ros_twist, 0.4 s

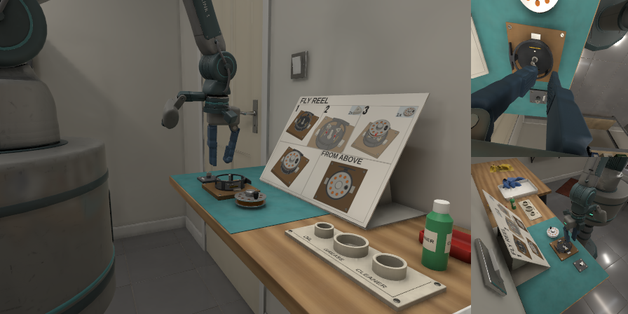R 499 61 90, 3 9 -99, -89 46 1, 22. Base. Camera -20 -566 248, 68 71 -18, 73 -69 0

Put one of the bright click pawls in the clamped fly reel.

twist: {linear: {x: 0.097, y: 0.227, z: -0.018}, angular: {x: 0.01, y: -0.04, z: 0.25}}
gripper: {position: 0.022}
cmd_vel: {linear: {x: 0.000, y: 0.000}, angular: {z: 0.000}}
